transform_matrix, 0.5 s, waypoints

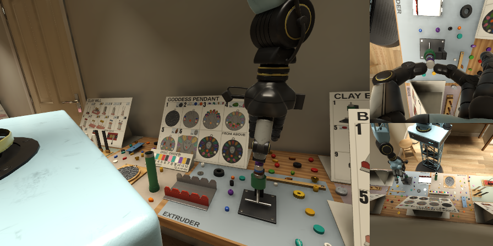R 531 38 942, 0 11 -99, 91 41 5, 12, tips 0 -21 158, 30 110 168, 0 14 161, -30 112 168. Camera 153 -163 1141, 59 77 -26, 78 -62 -8
matrix: -0.414 0.910 0.000 0.531 0.905 0.411 0.110 0.038 0.100 0.045 -0.994 0.942; gripper: 0.012; thumb: 0.000 -0.021 0.158; index: 0.030 0.110 0.168; middle: 0.000 0.014 0.161; ring: -0.030 0.112 0.168

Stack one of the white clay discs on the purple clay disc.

matrix: -0.414 0.910 0.000 0.532 0.905 0.411 0.110 0.037 0.100 0.046 -0.994 0.929; gripper: 0.000; thumb: 0.000 -0.018 0.157; middle: 0.000 0.011 0.159; ring: -0.030 0.117 0.163
